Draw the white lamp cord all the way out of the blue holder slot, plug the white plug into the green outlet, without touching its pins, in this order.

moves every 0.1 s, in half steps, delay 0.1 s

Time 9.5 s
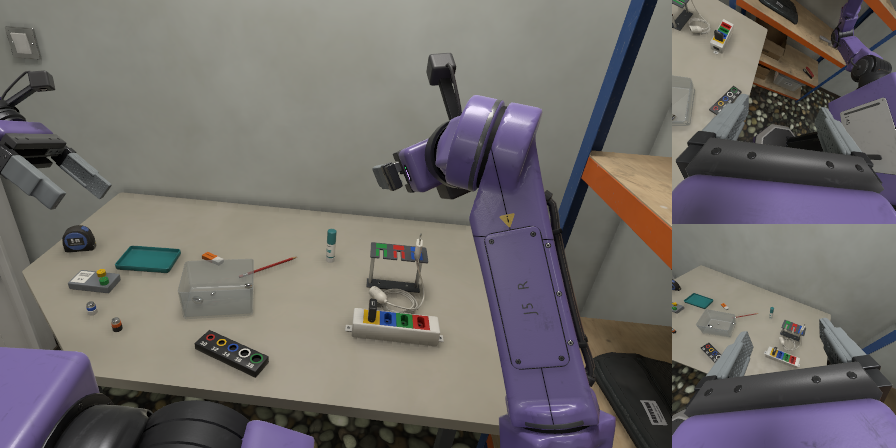C529 R527551393490541590589464527094e546597297 L413570392579555474491468406094e307560354

hold
R503498500
R514494497503502497500
R535488493509504494500e496518501
R562484487513508490500e491532506
R588482482517510486500e486546517
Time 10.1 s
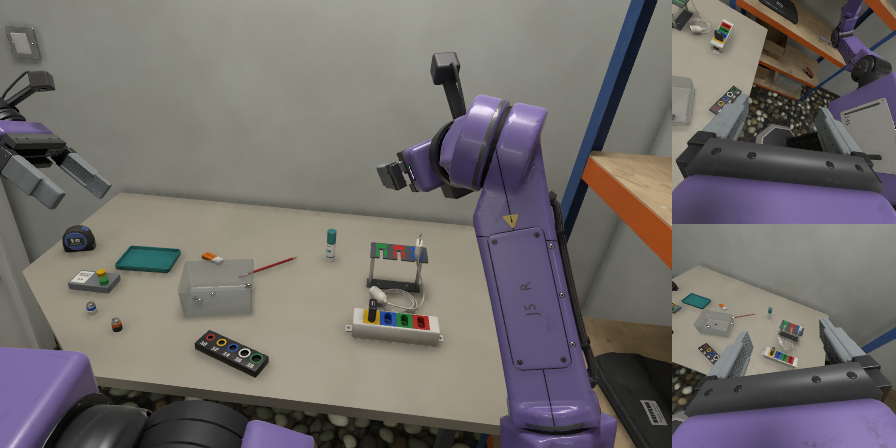C529 R529550392491540591589462525094e546598297 L413571392579555474491468406094e307560354

R612484475519512482500e480554525
R629492472520514481500e474564536
R640506470519516479500e467568549
R642526474516516479500e457572564
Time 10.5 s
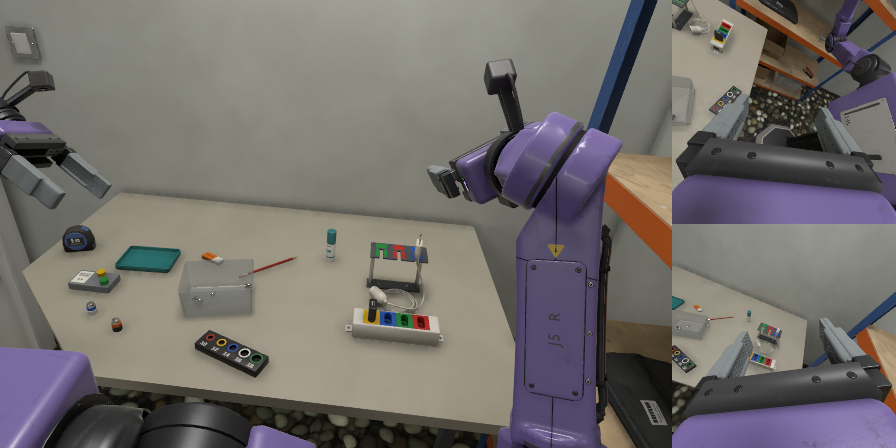C529 R548547388501530595586451515094e543607300 L413570392579555474491468406094e307560354

R637548484512514478500e446568583
R622570502507510479500e436560601
R596588527503502480500e426548616
R561598558500494480500e416530629
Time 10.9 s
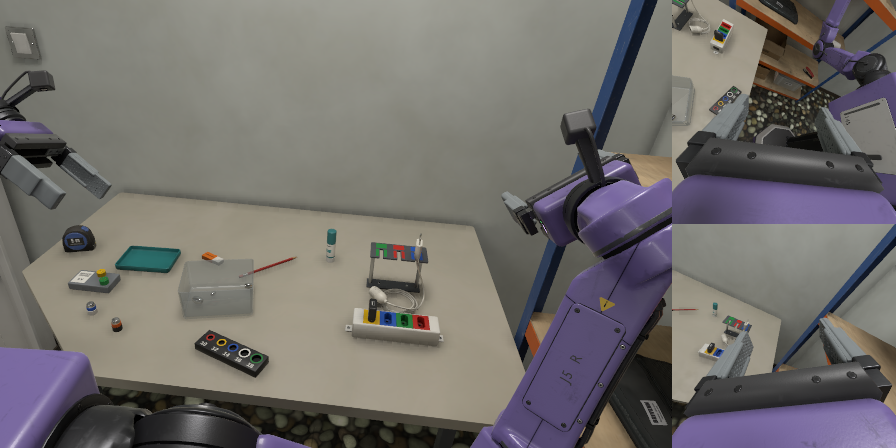C529 R572554384511521597580440503094e534619314 L413570392579555474491468405094e307560354

R526600587497486480500e406510639
R491596612499480484500e393490643
R463592622497478494500e383472638
R443594622496482510500e375460624
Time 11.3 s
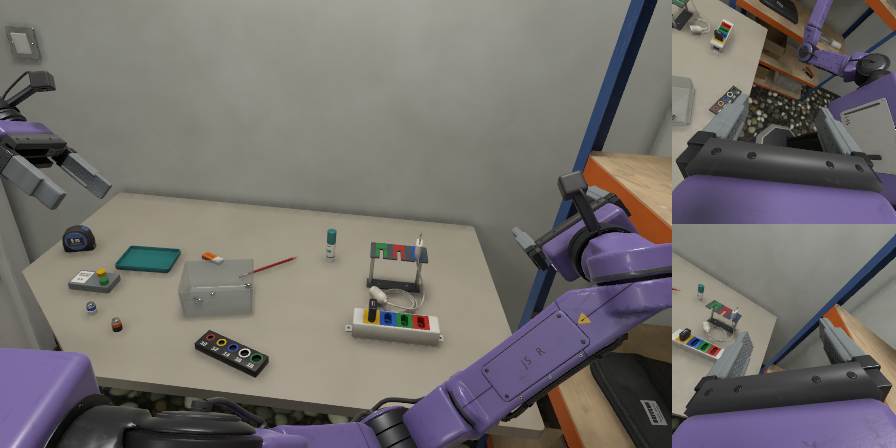C529 R580572397507519598572431509094e519622337 L414571392579555474491468405094e307560354

R432604611491488525500e373458601
R424614596487494538500e376460579
R415622582481498546500e385462559
R408622569477498548500e393466542
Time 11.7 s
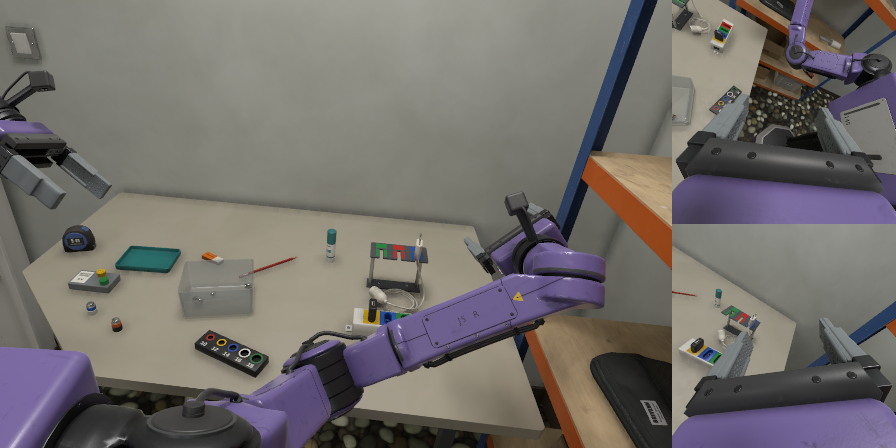C529 R569590417495522597578440518094e497615357 L413571392579555474491468406094e307560354

R406612558475498543500e406468530
R407598545477496536500e422472520
R417578533478494529500e436476515
R433558523483494522500e456482509
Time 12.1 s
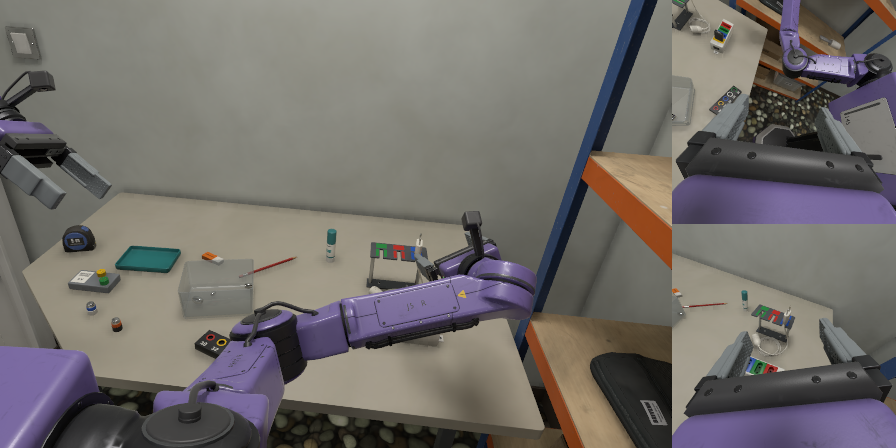C529 R553610428486532594591466525094e479609363 L413571392579555474491468406094e307560354

R456536515488496514500e472488505
R477518508
hold
hold
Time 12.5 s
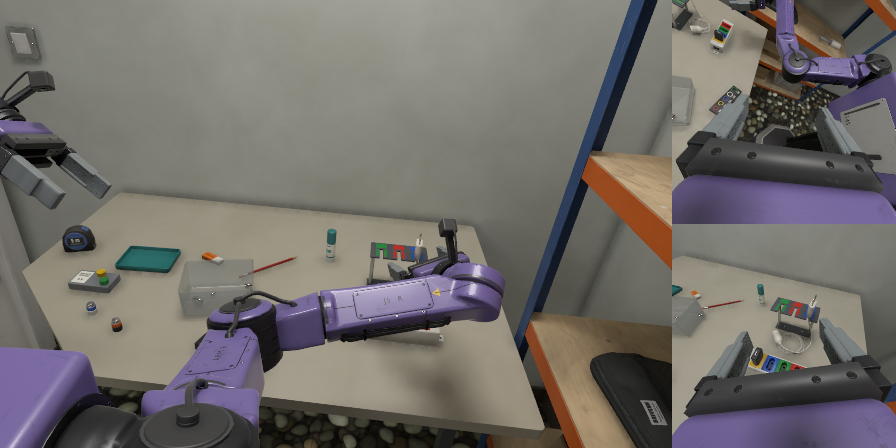C529 R543618432480538590593478530094e473607364 L413570392579555474491468406094e307560354

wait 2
R503500500500502503500
R508502500501504504500
R516506499501508507500e501482507
R521510499504512510500e501474510
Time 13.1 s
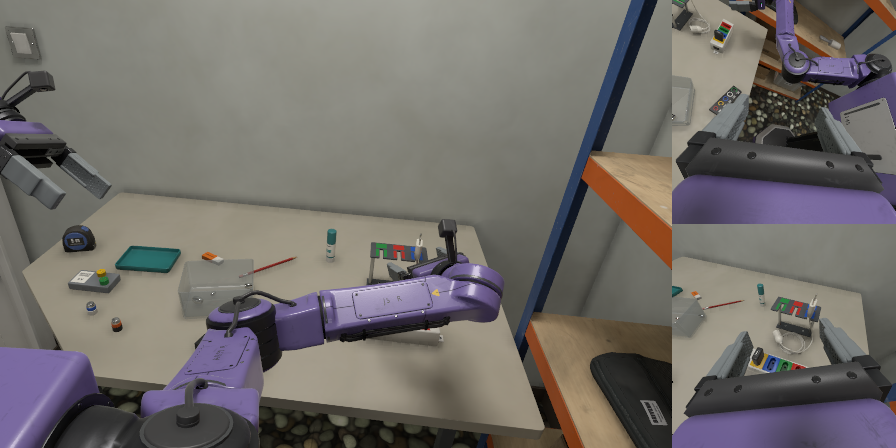C529 R544618432480537591594480529094e473607365 L413571392579555474491468406094e307560354

R524514502505514514500e501464513
R524518507507518518500e503456514
R521522510507520524500e501446516
R511526517508520528500e498438516
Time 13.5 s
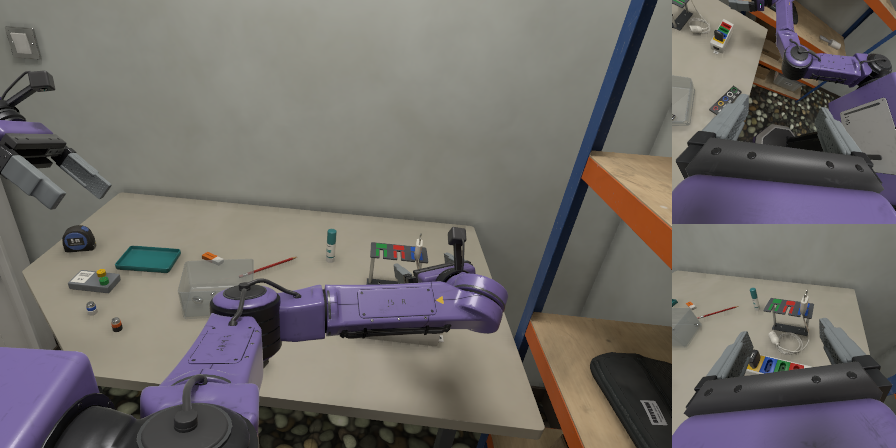C529 R548621432485533593597486521094e473601367 L413570392579555474491468406094e307560354

R498532524508520531500e501430516
R480532536508520537500e496424513
R458530549508518540500e496418510
R431524564506512544500e494412506 Le501500501
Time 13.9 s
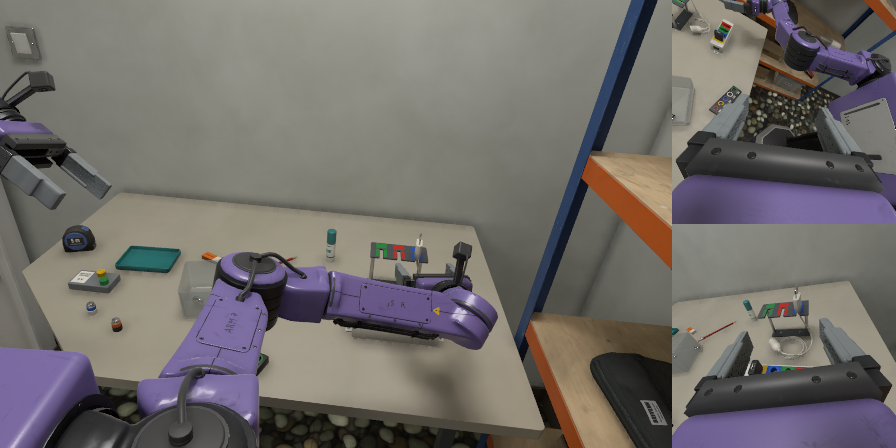C529 R548626436491525596600504508094e473589369 L413571392579555474491468406094e307560354

R404512576508508545500e499404501
R374496591508502548500e494400494
R344476598508498548500e492398489
R317466599502492545500e492402483
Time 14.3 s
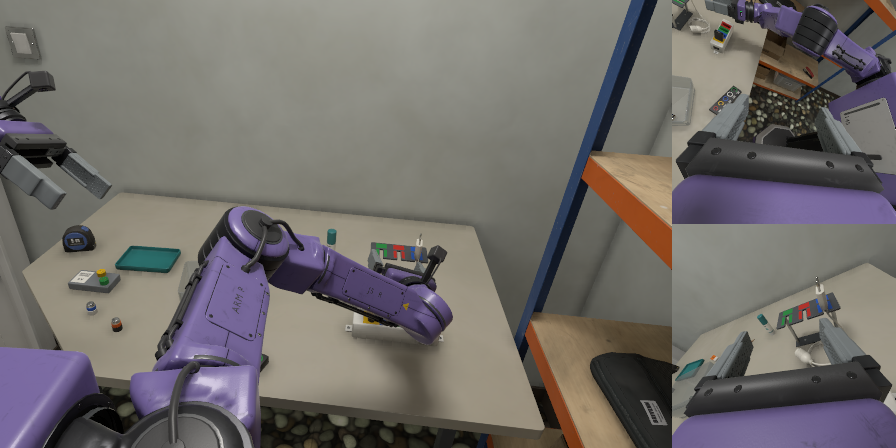C529 R533629449491517598595531503094e473573370 L413571392579555474491468406094e307560354

R295470590494484540500e493410479
R274496569478476527500e495422477
R260524540464470509500e496434479
R254542510456464492500e496442479
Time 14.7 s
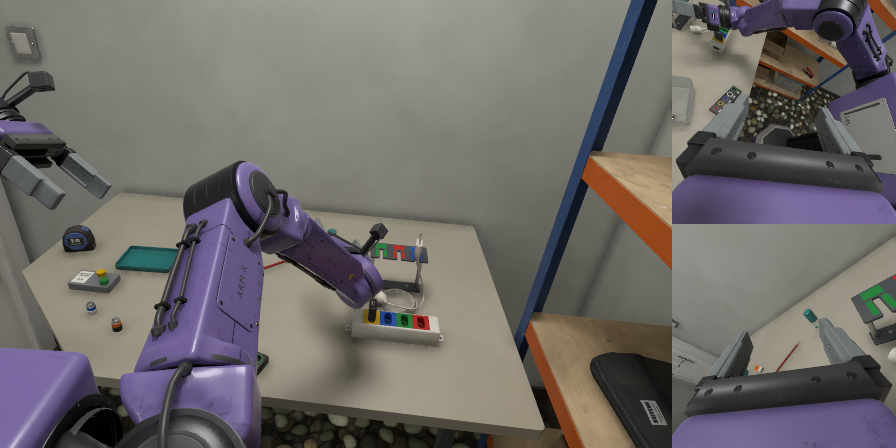C529 R499625466480516597584554509094e471557366 L413571392579555474491468406094e307560354

R260536485458460480500e495448477
R273520467464456471500e492452477
R289500454472456463500e490454476
R308486446484454457500e492458477
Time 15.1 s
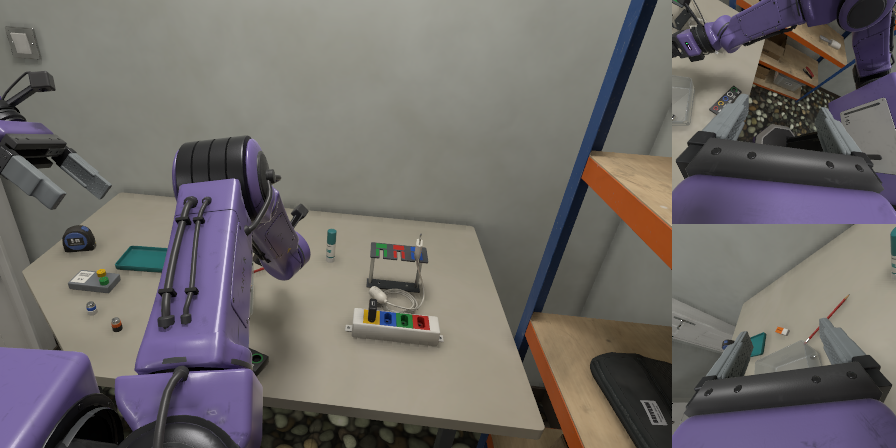C529 R456630466462540584585550514094e469548362 L413571392579555474491468406094e307560354

R328478441492456455500e492462477
R351472438498458455500e493466479
R371468441502462456500e492470480
R393466447506466460500e496476482
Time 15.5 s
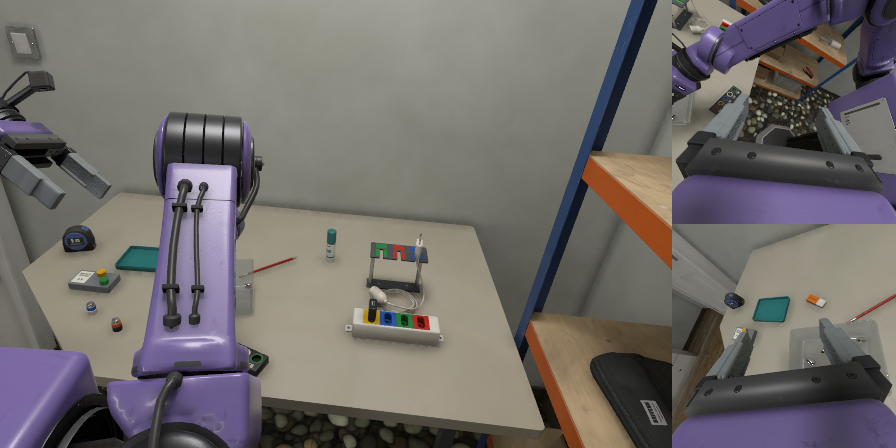C529 R424626457456557569590528535094e467540358 L413570392579555474491468406094e307560354

R414466455509470466500e497480486
R434470464509476475500e500484489
R452474471507482482500e502488493
R468482481504490487500e503494494
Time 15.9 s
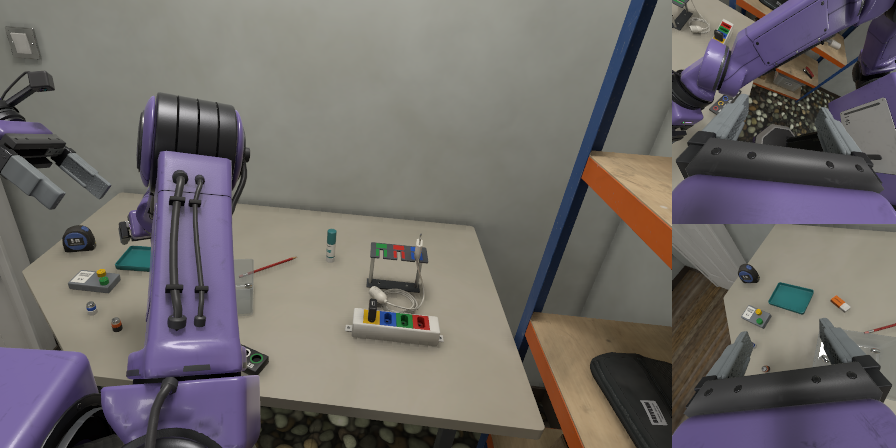C529 R407620449457563564585506552094e465536355 L413570392579555474491468406094e307560354

hold
R494498497500498497500
hold
hold
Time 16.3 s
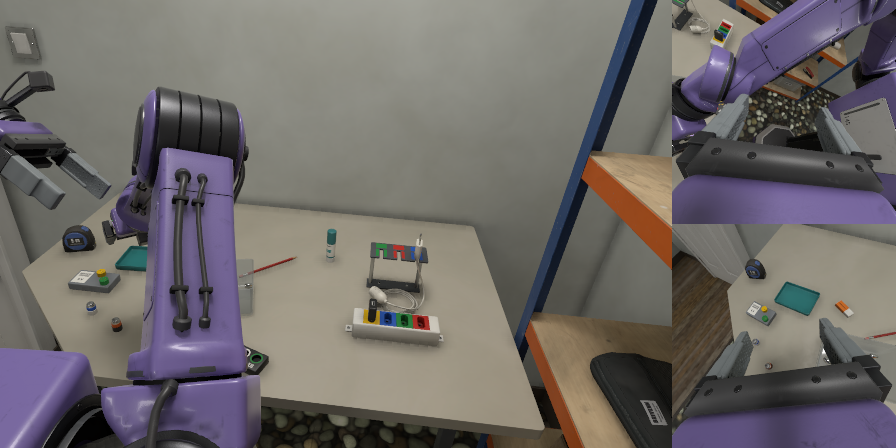C529 R403618447457565563583500556094e465535354 L413571392579555474491468406094e307560354

R501500499
hold
B501500499
B504500493
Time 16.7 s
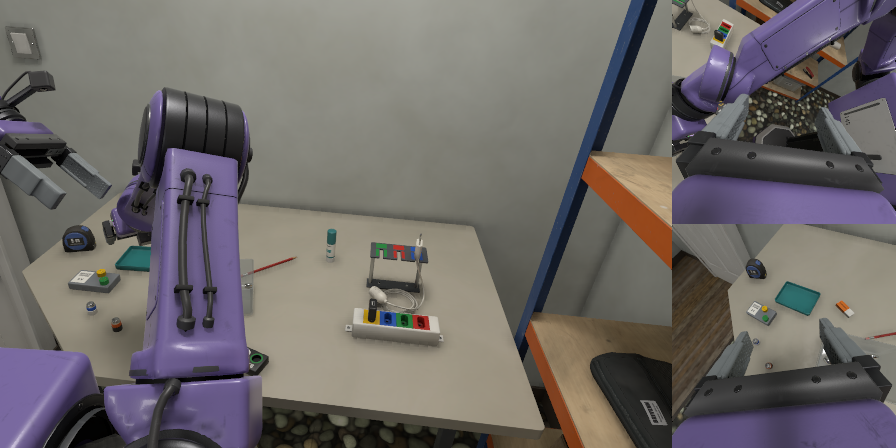C529 R403618447457565563583500556094e466535354 L413571392579555474491468406094e307560354

B509500483
B516500470
R504504504 L504502504 B523499459
R506504506 B529499447
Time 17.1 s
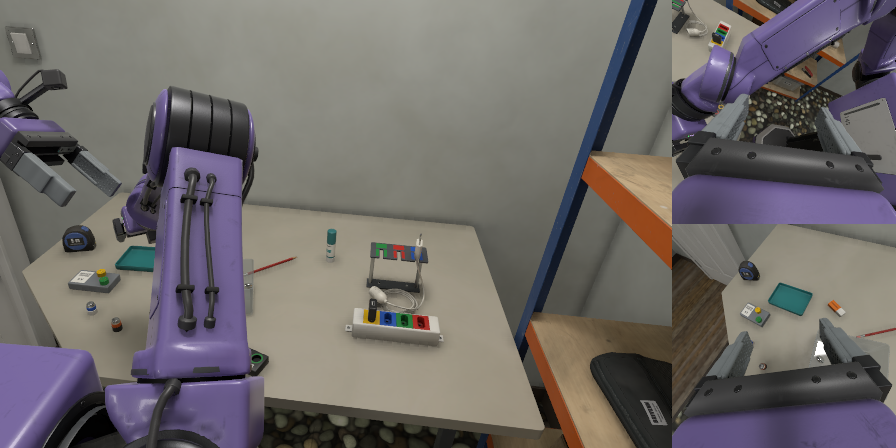C529 R409617450460564565585500553094e468535355 L418570395578555471487469406094e311560361

L504502504 B533498438
R504500501 L504500501 B538498431
B542497425
B544497420
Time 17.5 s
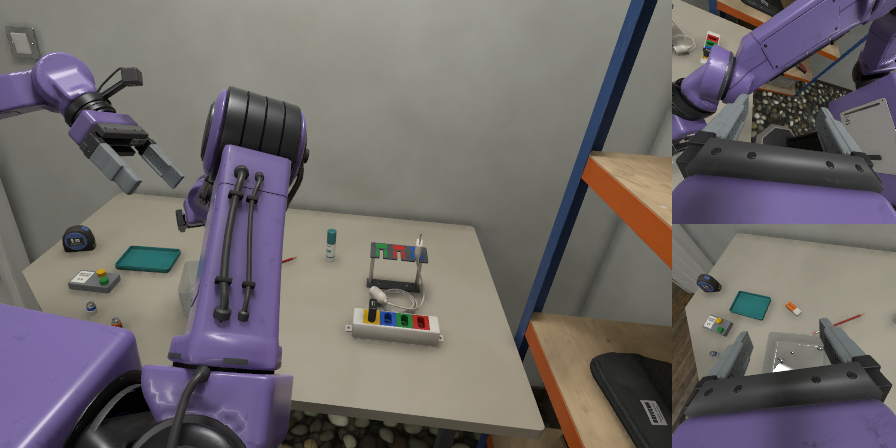C529 R439618461471565571593500538094e482535358 L438571406572555458472468409094e327560390

R504502500 B545496416
L504500500 B546496416
B546496417
B545497421
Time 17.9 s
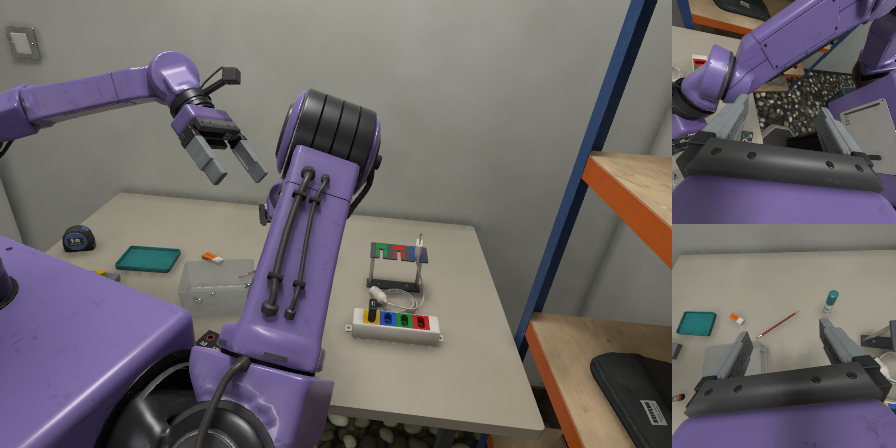C529 R483618468488565575599500515094e500535358 L469570415561555443452468418094e357560425

B542497425
B539497431
B534498437
R498498498 B529498448
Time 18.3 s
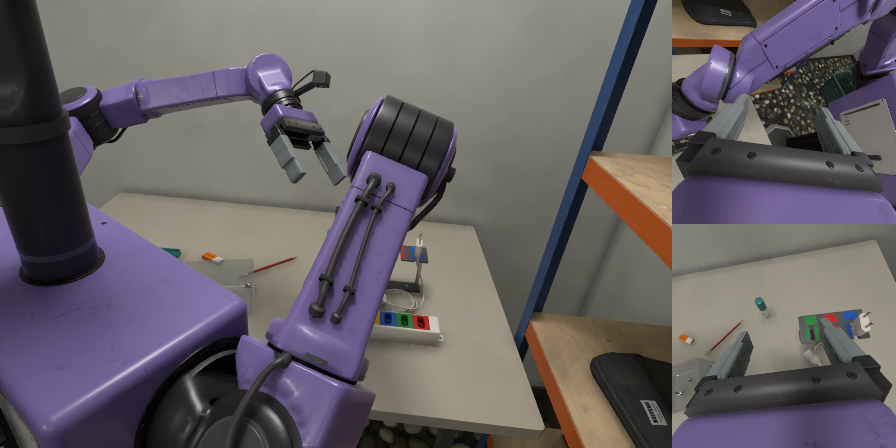C529 R524618466505565576600500494094e517535355 L499571417547555431435468431094e392560451

R496498500 L496498498 B523499458
R494496500 B517499470
L494498500 B510499482
R494496500
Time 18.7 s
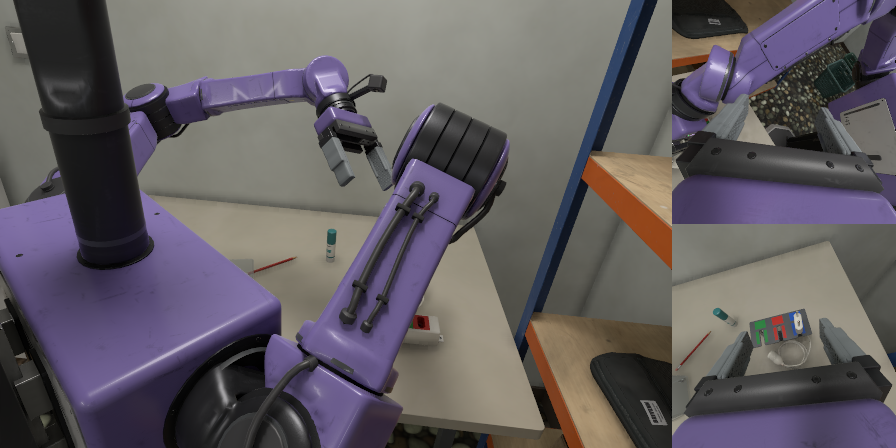C529 R547618461514565575598500482094e526535351 L517571415538555426427468439094e414560463

R494498500 L494498500
hold
hold
hold
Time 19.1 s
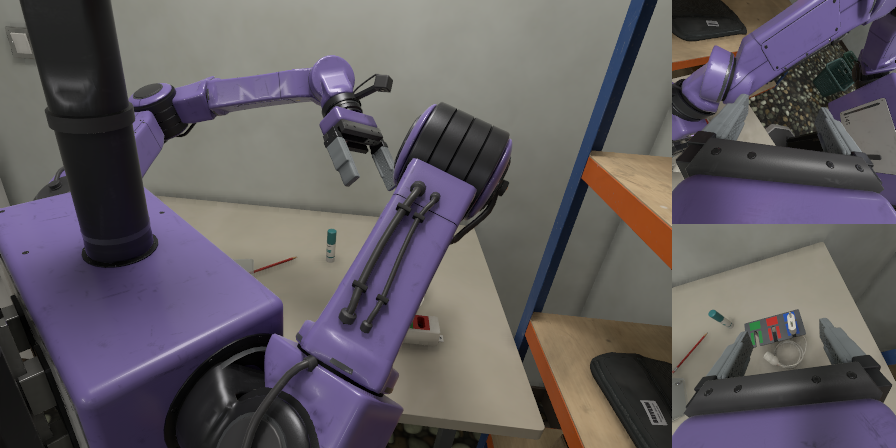C529 R549618460515565575598500480094e527535351 L517570415537555425426468440094e416560464

R506510506500500500460
R508518512500500500460
R516534524502502500468
R520542534
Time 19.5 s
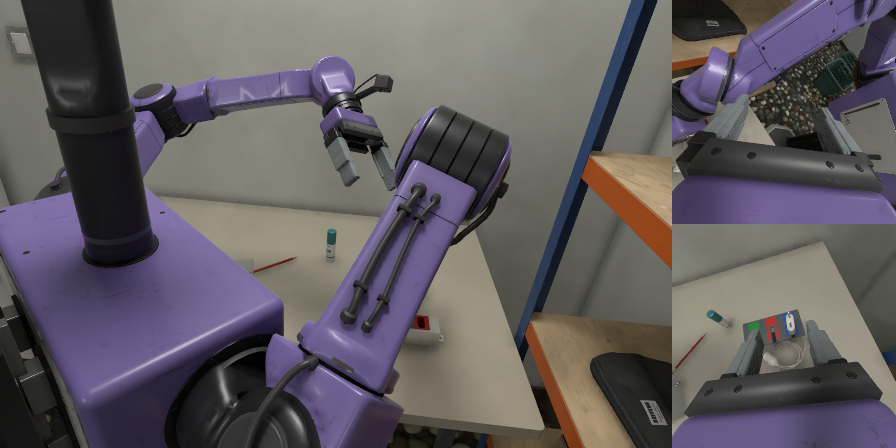C529 R550619461515565575598500480054e527537352 L518570415537555425426468440094e416560464

R522546538
R518540538
R512532534
R506526532
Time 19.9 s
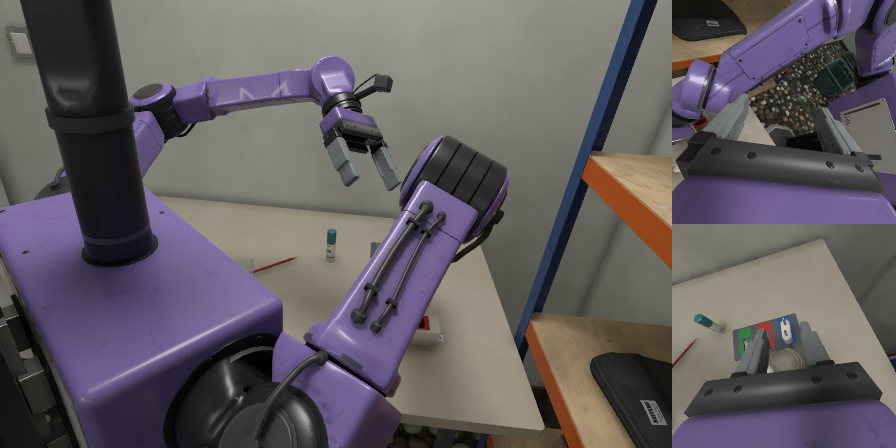C529 R553627467516564575598500479045e531546356 L518570415537555425426468440094e416560464

R504520526
R504514518502500498460
R504508508502500500460
R502502502502500500467
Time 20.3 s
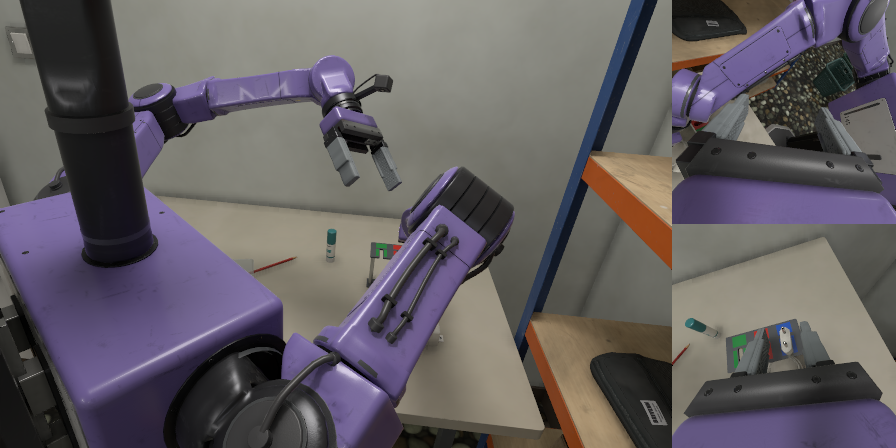C529 R554631472516564575598500479033e534554358 L518570415537555425426468440094e416560464

R500500500500500500500
L500500500
R500498500
R500496498
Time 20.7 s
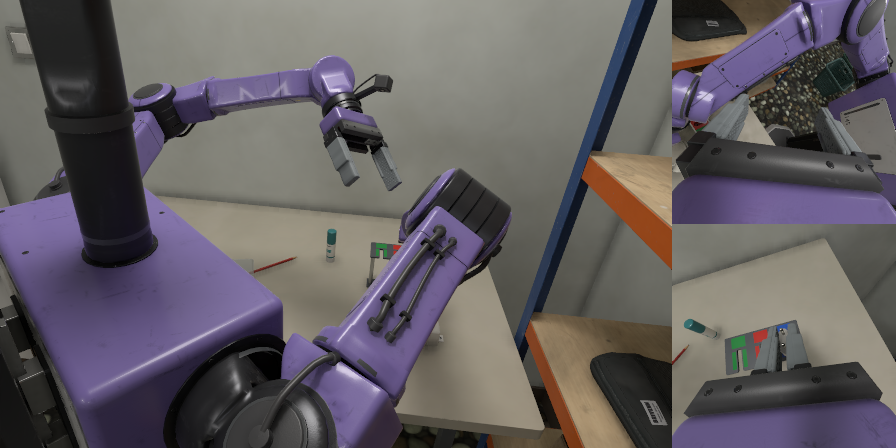C529 R554631473516564576598500479013e534555359 L517570415537555425426468440094e416560464

R498494490
R496492478
R494494466
R494496456
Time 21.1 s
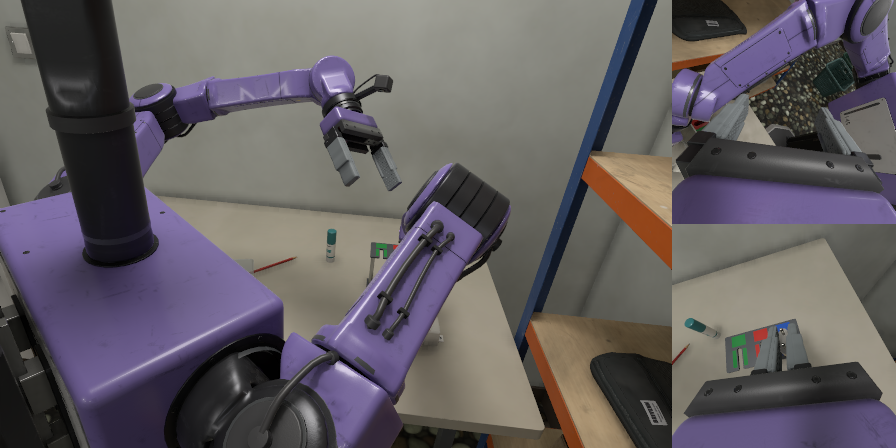C529 R554631471516563576598500479013e533552359 L518570415537555425426468440094e416560464

R496498454498504506500
R498500456498510516500
R500504464496518530500
R502508470496524542500
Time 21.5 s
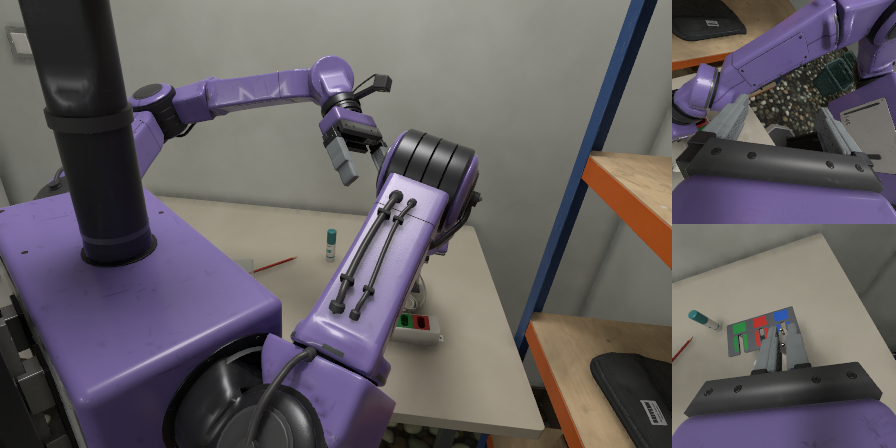C529 R553630464516564575597503477013e525543359 L517570415537555425426468440094e416560464

R506506476494528552500
R506504478494530556500
R504504478494532558500
R500504480494532556500 L498500502500500500460
